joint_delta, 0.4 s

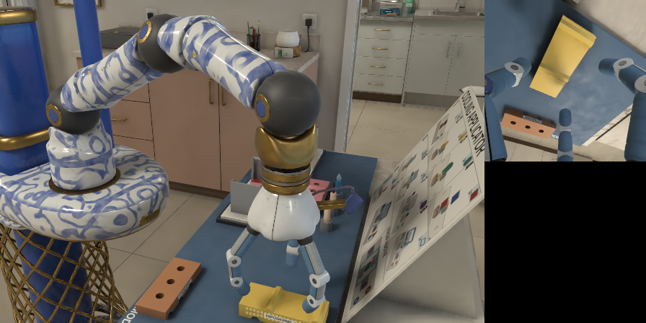R joints -5 56 -38 52 32 80 51, 659 -114 79, 0 1 -100, 24 -97 -1, 87, tips 0 -52 147, 44 26 146, -44 26 147. Torso joints 507. Base. Camera 895 -534 473, -53 74 -41, 81 58 0

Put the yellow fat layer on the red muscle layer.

R490508483514517488491501t500500500i500500500m500500500 B500500500
